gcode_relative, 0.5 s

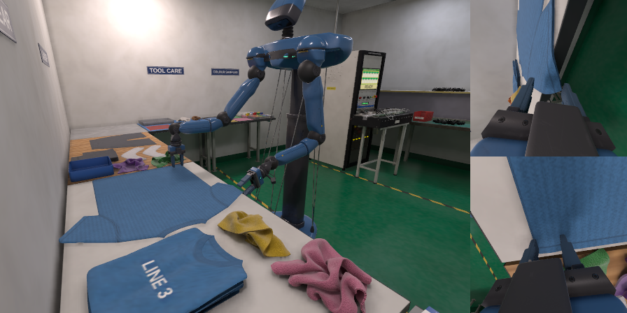R 626 -299 794, 1 1 -100, 100 0 1, 45. L 486 210 781, 91 10 -41, -41 -6 -91, 57. Base. Camera 1100 1085 1278, -52 -80 -29, -84 55 -1

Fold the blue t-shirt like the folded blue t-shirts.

T1 G91 G1 X0.2 Y-0.5 Z-0.8 A-0.4 B0.0 C0.0 S37.8
T2 G91 G1 X4.6 Y0.1 Z0.3 A-0.1 B0.5 C0.6 S48.0
